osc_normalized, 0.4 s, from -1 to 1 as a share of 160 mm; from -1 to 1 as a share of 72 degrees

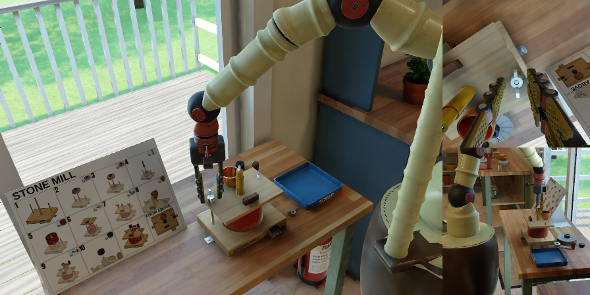R 334 539 158, 0 1 -100, 12 99 1, 36. Camera -508 666 892, 81 -16 -56, -23 -97 -5

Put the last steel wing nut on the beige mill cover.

[-0.006, -0.115, 0.435, 0.000, 0.001, 0.118, 0.45]
